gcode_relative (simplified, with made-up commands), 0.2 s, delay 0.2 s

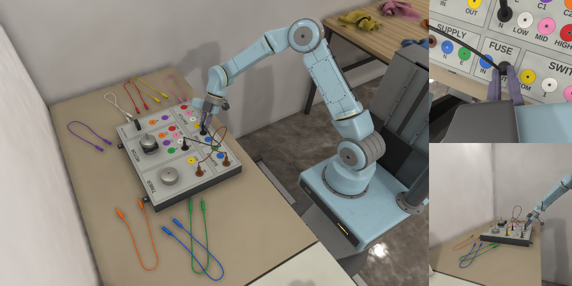R 423 -404 80, 54 30 -79, 50 -87 0, 10. Base. Camera 795 353 918, -32 -59 -74, -87 49 -2

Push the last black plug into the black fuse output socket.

G91 G1 X-0.1 Y0.0 Z0.7 A0.0 B0.0 C0.0 S0.0
